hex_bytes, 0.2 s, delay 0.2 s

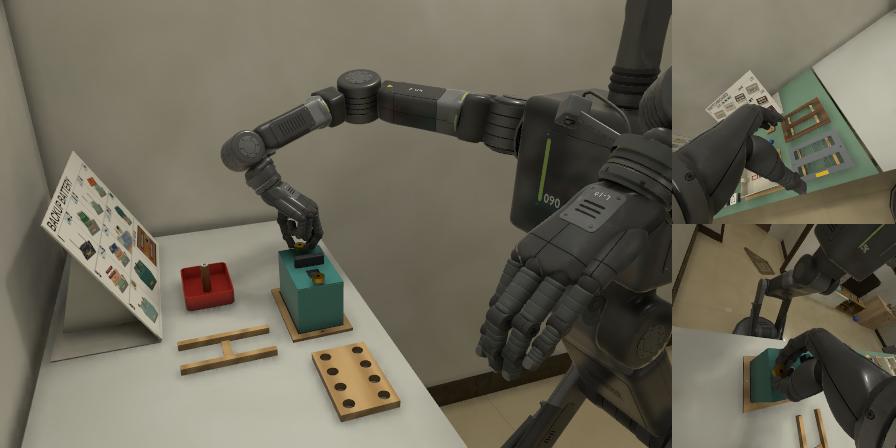R -76 505 994, 0 100 1, 98 0 -21, 17, tips 15 29 124, 24 62 125, 6 61 125, -10 40 63, -21 39 57. L 182 288 394, 0 100 0, 91 0 42, 96, tips 15 12 123, 21 -106 124, 4 -106 125, -13 -107 122, -28 -104 102. Base. Camera 627, 0 42 91, 100 0 0

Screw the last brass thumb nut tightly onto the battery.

7FC8058017FD7FEB60F918008008008008008008008008008028067DE800800800800800800800800800000800800800800800800800800800800800800800800800800800800
